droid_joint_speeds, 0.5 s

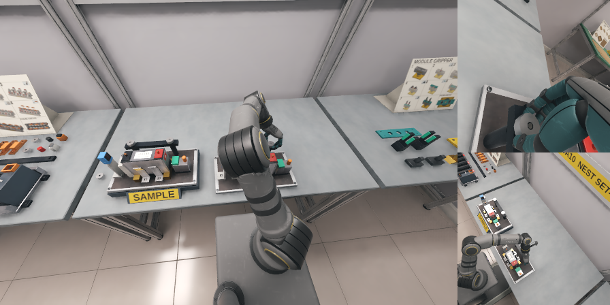R joints 133 -36 120 96 -3 80 112, 435 -81 115, 1 1 -100, -55 -84 -2, 21, tips 12 19 104, 18 53 105, 3 52 105. Torso joints 518. Base. Head -6 53. Camera 14 152 632, 60 -6 -80, -10 -100 0

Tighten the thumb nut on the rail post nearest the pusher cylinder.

[0.22, -0.21, 0.00, -0.27, 0.31, 0.39, 0.32, 0.92, 0.001, 0.006, -0.004, -0.001, -0.004, -0.004, 0.000, 0.000, 0.000, 0.002, 0.000, 0.000, 0.000, 0.00, 0.00]
